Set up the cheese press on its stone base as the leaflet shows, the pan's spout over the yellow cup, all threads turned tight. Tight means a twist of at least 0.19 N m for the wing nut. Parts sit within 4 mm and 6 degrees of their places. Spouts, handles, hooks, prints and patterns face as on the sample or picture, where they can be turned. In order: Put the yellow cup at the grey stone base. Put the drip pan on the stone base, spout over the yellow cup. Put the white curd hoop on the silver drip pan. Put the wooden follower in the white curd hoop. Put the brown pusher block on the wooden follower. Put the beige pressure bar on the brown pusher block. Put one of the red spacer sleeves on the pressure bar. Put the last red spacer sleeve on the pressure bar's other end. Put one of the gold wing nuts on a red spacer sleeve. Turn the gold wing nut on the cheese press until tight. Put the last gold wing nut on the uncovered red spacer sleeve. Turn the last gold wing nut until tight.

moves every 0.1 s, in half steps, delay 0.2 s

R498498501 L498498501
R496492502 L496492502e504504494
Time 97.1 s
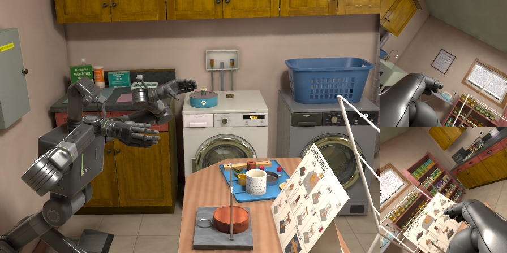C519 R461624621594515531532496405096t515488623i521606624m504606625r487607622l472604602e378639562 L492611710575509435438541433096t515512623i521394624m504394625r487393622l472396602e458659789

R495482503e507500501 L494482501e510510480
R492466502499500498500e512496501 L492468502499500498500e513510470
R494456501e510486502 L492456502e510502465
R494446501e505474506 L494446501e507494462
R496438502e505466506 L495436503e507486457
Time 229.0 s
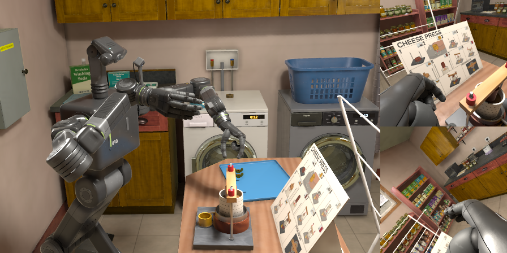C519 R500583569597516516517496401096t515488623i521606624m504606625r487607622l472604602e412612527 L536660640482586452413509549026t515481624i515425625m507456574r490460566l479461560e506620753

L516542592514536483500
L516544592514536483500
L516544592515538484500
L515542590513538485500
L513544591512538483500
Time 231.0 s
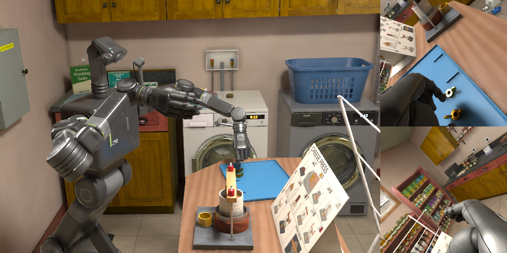C519 R500582569597516516517496401096t515488623i521606624m504606625r487607622l472604602e412611527 L550701716500600500499500600026t515481624i515425625m507456574r490460566l479461560e488626771

L499496498500502500500
L499498498t500498500i500502500
L498510496t500495500i500504500
L498522496
L499528498t500496500i500504500
L500526500t500496500i500504500
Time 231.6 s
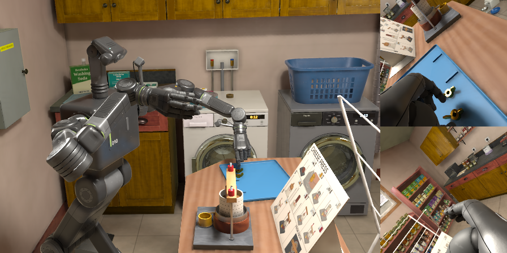C519 R500582569597516516517496401096t515488623i521606624m504606625r487607622l472604602e412611527 L550703715500600500500500600021t515477624i515428625m507456574r490460566l479461560e489627771

L499524498
L498520496t500496500i500504500
L499512498t500496500i500504500
hold
Lt500496500i500504500
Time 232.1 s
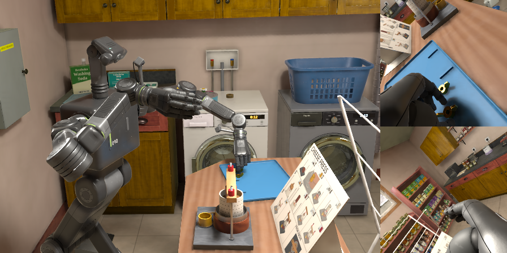C519 R500582569597516516517496401096t515488623i521606624m504606625r487607622l472604602e412611527 L550709715500600500500500600013t515472624i515433625m507456574r490460566l479461560e490629769

Lt500496500i500504500
Li500504500
Lt500500499i499500500
Lt500495498i500505498r500500499l500500499
L498496496t501489497i502510497m500500497r500500497l501500497
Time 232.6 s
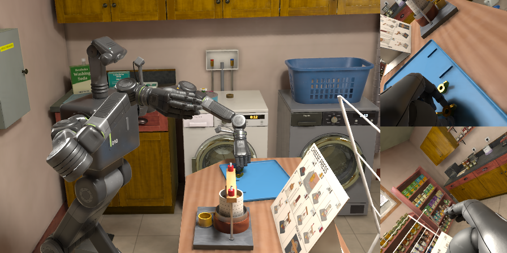C519 R500582569597516516517496401096t515488623i521606624m504606625r487607622l472604602e412611527 L550709715500600500500500600008t515469624i515437626m507456574r490460566l479461560e490629769

Lt501486496i502513496
Lm500500497r500500497
Lm500500497r500500497l501500497
Li502512496m500500497
Lm500500497r500500497
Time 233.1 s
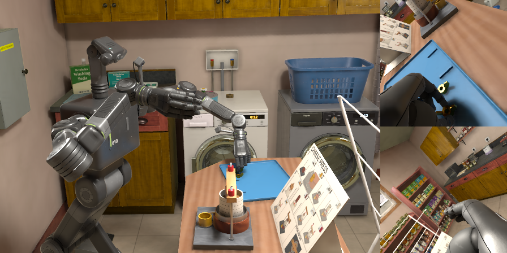C519 R500582569597516516517496401096t515488623i521606624m504606625r487607622l472604602e412611527 L550709715500600500500500600006t515467624i515438625m507456570r490460562l479461556e490629769

L499484498500498500500m500500497r500500497l500500498
L499458498
L497428495500496500500m500500497r500499498l500499498
L495406489500494500500
L493404470500492500500m500500497r499499498
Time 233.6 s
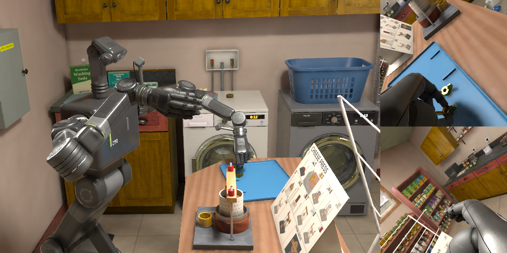C519 R500582569597516516517496401096t515488623i521606624m504606625r487607622l472604602e412611527 L550702715500600500498500600006t515467624i516438625m507456566r491460558l479461553e488627771

L488416440500492500500
L484434413500492500500m500499498r499499499l500499499
L482444400500492500500
L480450395500492500500
L480454395500490500500r500498499l500499499e538494472
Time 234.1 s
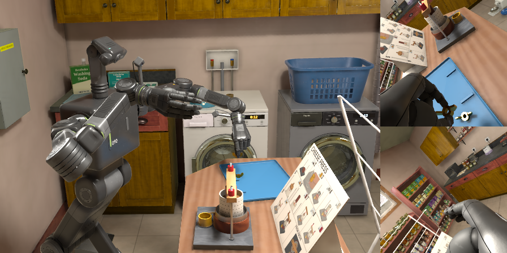C519 R500582569598516516517496401096t515488623i521606624m504606625r487607622l472604602e412612527 L547683700500600500491500600006t515467624i516438625m507455562r490459557l479459552e488624771

L480454395500490500500
L479452393500492500500
L480452395498492501500
L480452395498492501500
L481454397500490500500
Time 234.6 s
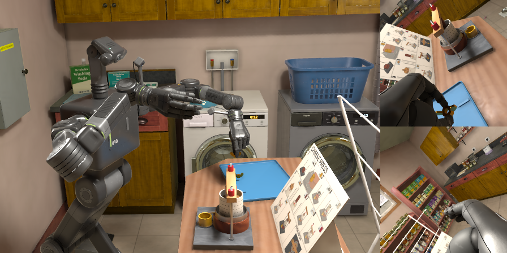C519 R500582569597516516517496401096t515488623i521606624m504606625r487607622l472604602e413612527 L542671673500600500484500599006t515467624i516438625m507455562r490457556l478458551e499623762

L479454397500492500500e548480438
L479452397499492498500e549476429
L478450396497492499500e546474424
L478454396500490500500e545476415
L481452397500490500500e539468409
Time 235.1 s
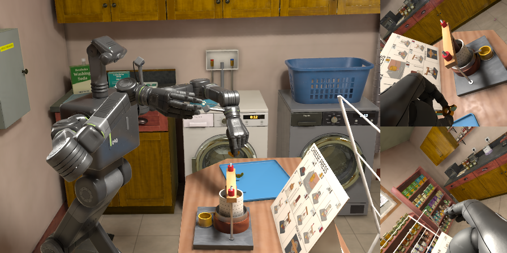C519 R500583569597516516517496401096t515488623i521606624m504606625r487607622l472604602e413612527 L537660647500600500477500597006t515467624i516438625m507455562r490457556l478458551e511619745

L479454397500492500500
L481456401497492499500
L482468418497494499500
L486492441499496498500
L491506467500496500500
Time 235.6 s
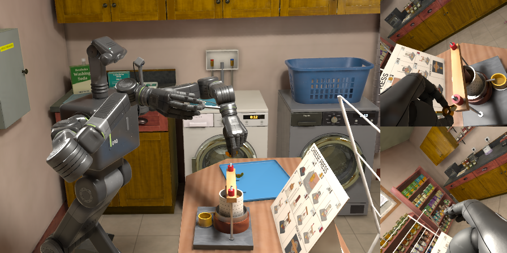C519 R500583568598516516517496401096t515488623i521606624m504606625r487607622l472604602e412611527 L533650622500600500470500595006t515467624i516438625m507455562r490457556l478458551e519612723

L497508488
Lt503488496
hold
hold
hold
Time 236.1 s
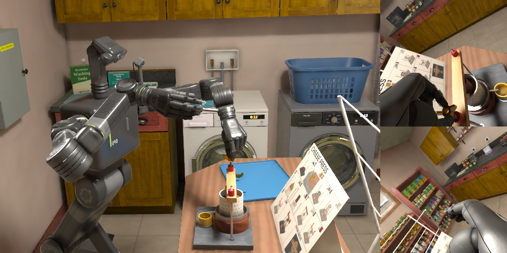C519 R500583568597516516517496401096t515488623i521606624m504606625r487607622l472604602e412611527 L532651618500600500468500595006t516467624i516438625m507455562r490457556l478458551e520612719

hold
hold
L497498503t500488497
hold
hold
L499498503
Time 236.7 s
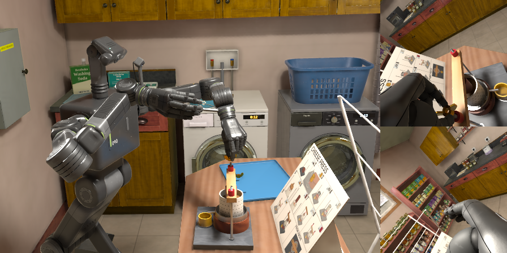C519 R500583568597516516517496401096t515488623i521606624m504606625r487607622l472604602e412611527 L532651618500600500468500595007t516468624i516438625m507455562r490457556l478458551e519612719

hold
hold
L499502503
L500504504501500502500
L500508504499500503500
L502508504
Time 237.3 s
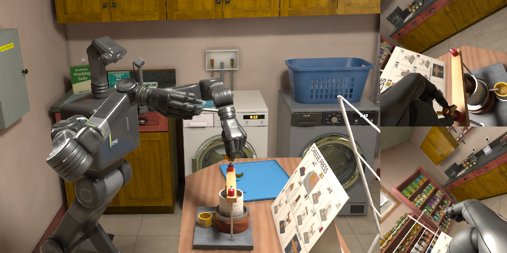C519 R500583568597516516517496401096t515488623i521606624m504606625r487607622l472604602e412611527 L532652618500600500468500595007t515468624i516438625m507455562r490457556l478458551e519612719

L499508503
L499508503
L499508503
L498508501
L498508501
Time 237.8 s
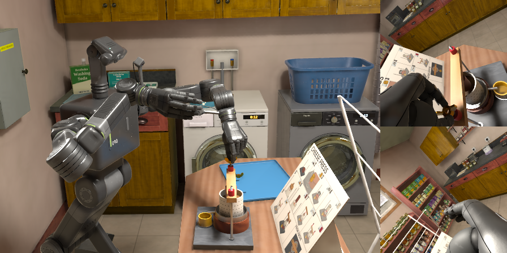C519 R500583568597516516517496401096t515488623i521606624m504606625r487607622l472604602e412611527 L532655619499600499468500595007t515468624i516438625m507455562r490457556l478458551e520614720

L496508502
hold
L499500503
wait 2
Lt501494498i501506498
Lt499500500i500501500
Lt500501500i500499500
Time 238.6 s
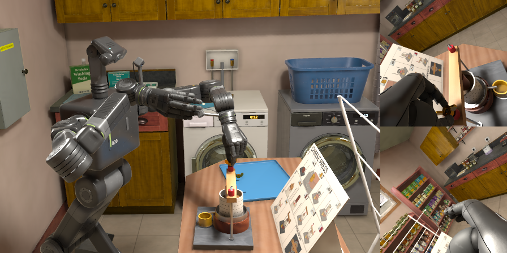C519 R500583568598516516517496401096t515488623i521606624m504606625r487607622l472604602e412611527 L532656619499600499468500595008t515468624i515437625m507455562r490457556l478458551e520615720

Lt500502500i500498500
Lt500502500i500498500
Lt500503500i500497500
Lt500509500i500491500m500501504r500501504l500501503
Lt500514500i500486500m500502507
Lt500513500m499501508r500502507l501502506
L498498501m499501507l500501503
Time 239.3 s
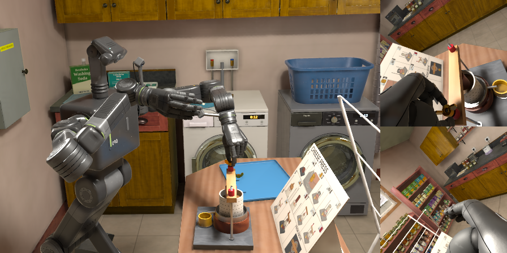C519 R500583568597516516517496401096t515488623i521606624m504606625r487607622l472604602e412611527 L532657619499600499468500595017t515475624i515430625m507455564r490458558l478459552e520615720

Lm499500505r500499503l500500503
Lm500500503r500500502l500500502
Lr500500502
Lm500500501r500501503
L495494504r500501501l501500501
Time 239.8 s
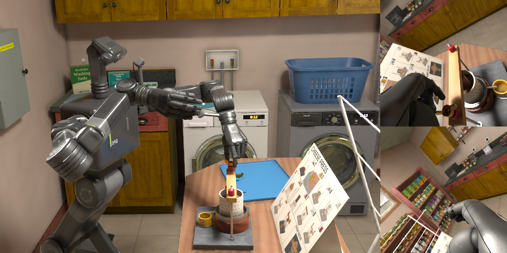C519 R500583568597516516517496401096t515488623i521606624m504606625r487607622l472604602e412611527 L532657619499600499468500595032t515486624i515421625m506456574r490459565l478460558e520615720

L489490510r500501501
L484486512501500497500
L482486513l500501501
L484488512502498499500e497488508
L480492509500494500500e497488508
L477496508500492500500e497490508
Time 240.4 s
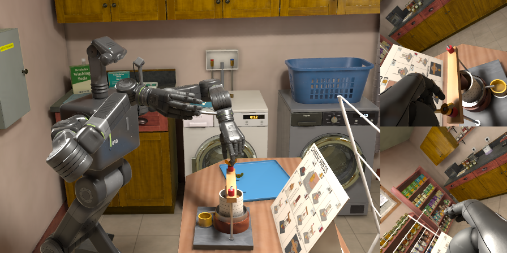C519 R500583568597515516517496401096t515488623i521606624m504606625r487607622l472604602e412611527 L530654621500600500468500595032t515486624i515421625m506457574r490460566l479461559e519613722

L476498509499490503500e497492508
L480498514499490503500e497498512
L483496516500490500500e496494515
L488500521500490500500e496500515
L490500522500490500500e495498518
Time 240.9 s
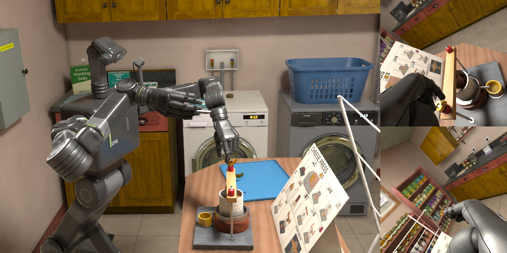C519 R500582568598515516517496401096t515488623i521606624m504606625r487607622l472604602e412612527 L525654623499600499461500592032t515486624i515421625m506457574r490460566l478461559e518612725

L497498521501488502500
L501500522501488502500
L507498519498490501500i499503500
L510498517498490501500
L514498516498490501500i499503501
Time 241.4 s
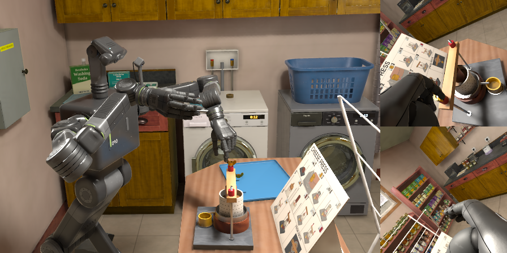C519 R500583568597516516517496401096t515488623i521606624m504606625r487607622l472604602e412611527 L524654628498600499452500588033t515486624i516419625m506457574r490460566l478461559e517611729

L516498510501490502500
L518498505501490502500
L519498498500490500500i499500500
L519498493498488501500i499499499
L516498488498488501500i499498499
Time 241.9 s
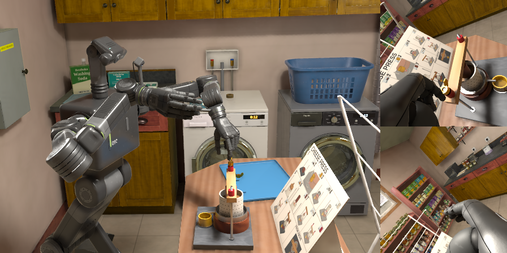C519 R500583568597516516517496401096t515488623i521606624m504606625r487607622l472604602e412611527 L528654630497600499445500584031t515486624i515423626m506457574r490460566l478461559e517612730

L513498485498490501500i500497500
L509498482498490501500i500496500
L504500480500490500500i500496500
L498500477500490500500i500496500
L494498477500490500500
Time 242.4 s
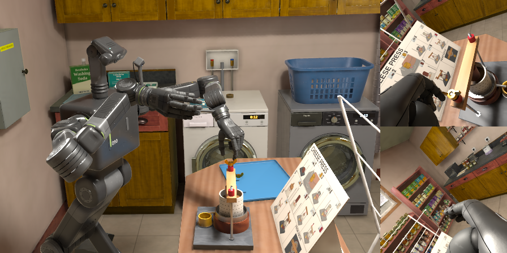C519 R500583568597516516517496401096t515488623i521606624m504606625r487607622l472604602e412611527 L532654627496600497437500578031t515486624i515423625m506457574r490460566l478461559e518612726

L492498477498488501500i500497500
L486498480498488501500
L482498484500490500500
L476498487500490500500
L475498489498490501500i501500500
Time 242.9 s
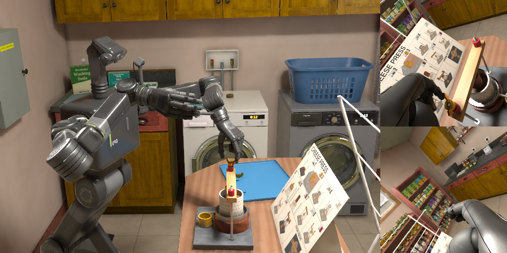C519 R500583568597516516517496401096t515488623i521606624m504606625r487607622l472604602e412611527 L530654621496600496430500572033t515486624i515419625m506457574r490460566l478461559e519611719

L476498496498490501500i501501500
L474498501498490501500i501502500e499490494
L476498505500490500500i500503500
L477498508500490500500
L480498514498490501500i500504500
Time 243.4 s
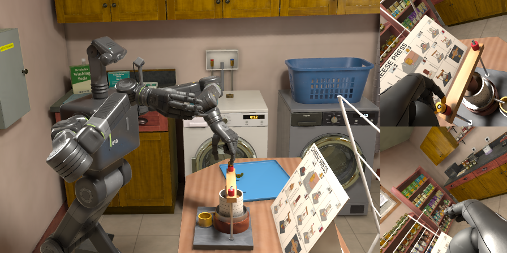C519 R500583568597516516517496401096t515488623i521606624m504606625r487607622l472604602e412612527 L525654619496600495424500565034t515486624i515418625m506457574r490460566l478461559e519609717

L482498519499490503500
L488498521499490503500i501504500
L492498521498490501500
L498498521498490501500i500504500
L503498521500490500500
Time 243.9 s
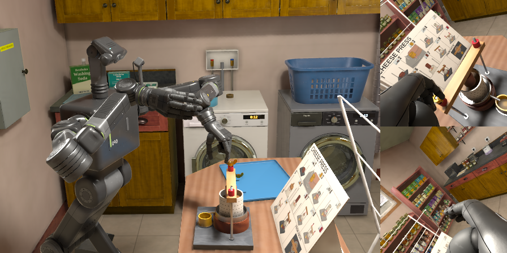C519 R500583568598515516517496401096t515488623i521606624m504606625r487607622l472604602e412611527 L521654622495600494419500558033t515486624i515420625m506457574r490460566l478461559e519609719

L508498518500490500500
L512498516500490500500i499500500
L515498513500490500500
L516500510500488500500
L514500507500490500500i499498500
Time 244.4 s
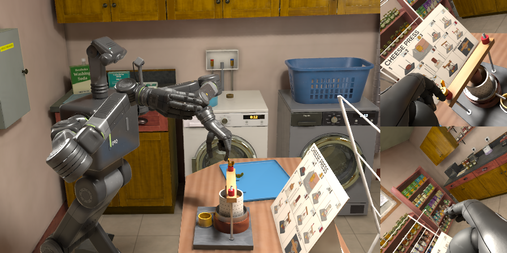C519 R500583568597515516517496401096t515488623i521606624m504606625r487607622l472604602e412612527 L522654626496600493414500551031t515486624i515424625m506457574r490460566l478461559e519609721

hold
Li499497500
Li500496500
hold
Li500496501
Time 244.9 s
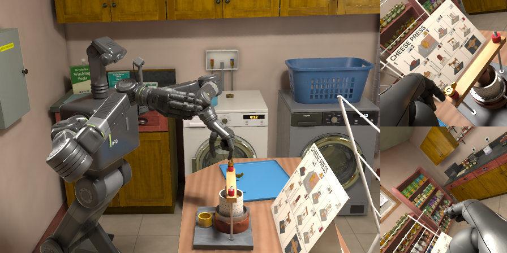C519 R500583568597516516517496401096t515488623i521606624m504606625r487607622l472604602e412612527 L525654627496600493411500546031t515486624i515423625m506457574r490460566l478461559e519609721

hold
hold
hold
L507498497500496500500
L515498495500492500500i500499499
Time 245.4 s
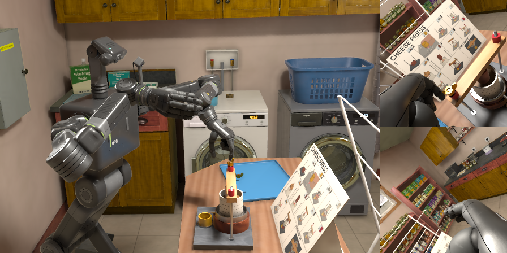C519 R500583568597516516517496401096t515488623i521606624m504606625r487607622l472604602e413612527 L525654627496600493411500546033t515486624i515420626m506457574r490460566l478461559e519609721

L517498490498490501500
L516498488498490501500
L512498483498490501500
L509498481498490501500
L503500479498490501500i500498500e503494472
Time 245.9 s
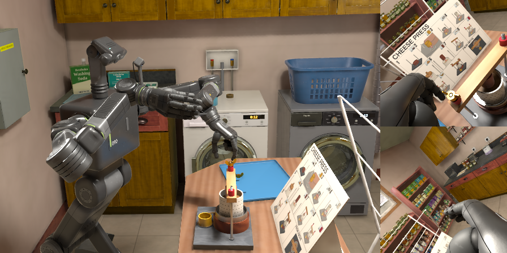C519 R500583568597516516517496401096t515488623i521606624m504606625r487607622l472604602e412612527 L528654625496600491408500540032t515486624i515421625m506457574r490460566l478461559e519609717

L501498478497488499500e502490471
L494498477497490499500
L488498479498490501500
L484498481498490501500
L482498484498490501500i501501500
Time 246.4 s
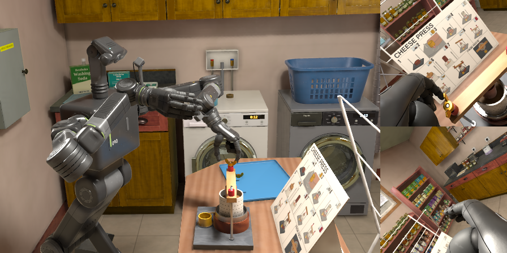C519 R500583568597516516517496401096t515488623i521606624m504606625r487607622l472604602e413611527 L529654619497599489405500532033t515486624i515419625m506457574r490460566l478461559e520608710

L479498488497490499500
L476498491498490501500i501502500
L475498498500490500500i501503500
L475498503500490500500i500503500
L477498506500490500500i500504500
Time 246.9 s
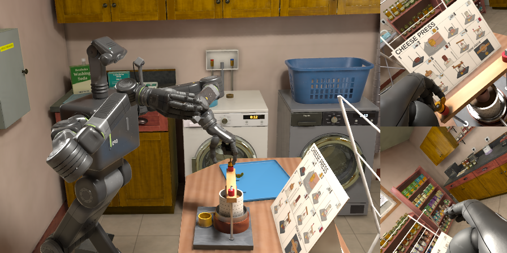C519 R500583568597516516517496401096t515488623i521606624m504606625r487607622l472604602e412611527 L525655615497599488403500523034t515486624i515418625m506457574r490460566l478461559e520607704

L480498509500490500500
L483498515498490501500
L487498519498490501500i500503500
L492498521498488501500
L497498521498488501500
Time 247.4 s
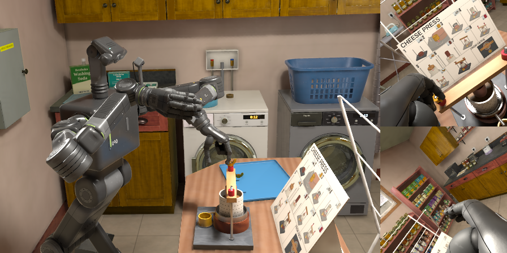C519 R500583568598515516517496401096t515488623i521606624m504606625r487607622l472604602e412611527 L520655617498599487401500514032t515486624i515421625m506457574r490460566l478461559e520607703

L501498522497490499500
L506500522497490499500
L509500520498490501500i499500500
L514500516498488501500i499499500
L518498511498488501500i499498500e499492507
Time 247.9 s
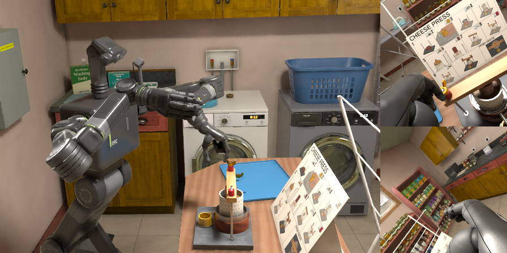C519 R500583568598515516517496401096t515488623i521606624m504606625r487607622l472604602e412611527 L520655622500599485400500505031t515486624i516423625m506457574r490460566l478461559e520607706

L521498508497488499500i499497500e499496503
L521498503497490499500e499498498
L519500498497490499500i499496500
L518498492498490501500
L516498488498490501500i500496500
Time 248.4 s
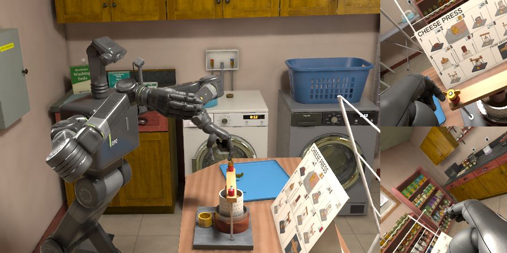C519 R500583568597515516517496401096t515488623i521606624m504606625r487607622l472604602e412611527 L525655623501599483400500496031t515486624i515423625m506457574r490460566l478461559e520607706

L514498483497490499500
L509498481497490499500
L506498480497490499500
L501498478497490499500
L496500478497490499500i501500501
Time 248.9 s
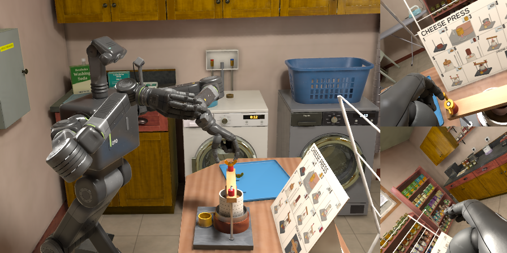C519 R500583568597516516517496401096t515488623i521606624m504606625r487607622l472604602e412611527 L529655619502598482401500486033t515486624i514420625m506457574r490460566l478461559e520607701

L490498478497490499500
L485498483497490499500
L482498484496490500500i501502500
L482498489496490500500i501503500
L479498492497490499500i501504499
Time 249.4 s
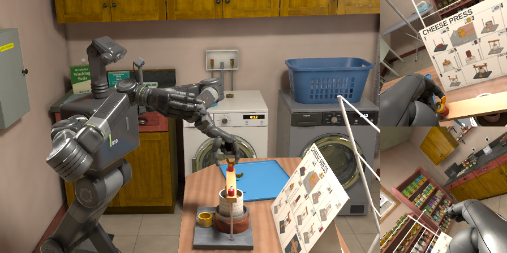C519 R500583568597516516517496401096t515488623i521606624m504606625r487607622l472604602e412611527 L527655613505598480403500478034t515486624i515418626m506457574r490460566l478461559e519608694

L479498497499490498500e494490478
L476498500499490498500i500504499e493478485
L479498507497490499500e493478490
L479498512498490501500i499503500e495482494
L483498516498488501500e496484495
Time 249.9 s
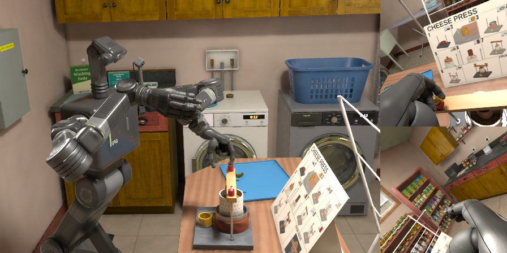C519 R500583568597516516517497401096t515488623i521606624m504606625r487607622l472604602e413612527 L523655611508597478405500469033t515486624i516420625m506457574r490460566l478461559e518605689

L488498517500490500500e496480500
L493498514500494500500
Li499500500
Li499499500
hold
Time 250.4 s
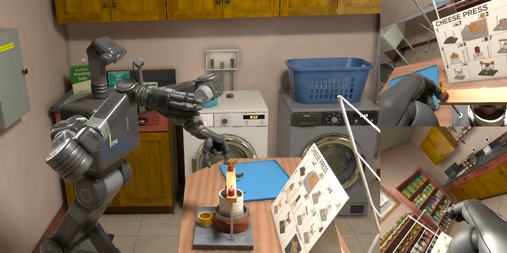C519 R500583568598515516517497401096t515488623i521606624m504606625r487607622l472604602e412612527 L520655614509597478407500462031t515486624i515423625m506457574r490460566l478461559e517602689

Li500498500
hold
hold
L500498504i499497500
hold
hold
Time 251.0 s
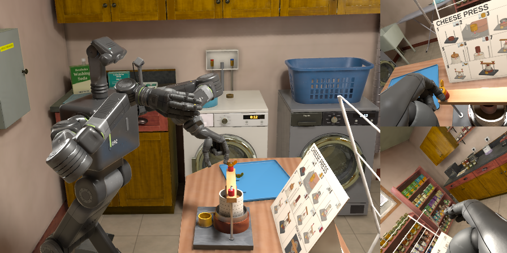C519 R500583568598515516517496401096t515488623i521606624m504606625r487607622l472604602e413611527 L520655614509597478407500462031t515486624i515422625m506457574r490460566l478461559e517602689

hold
Li500497500
L500498509500498500500
L500500513500494500500e498488505
L500500520500492500500e496482506
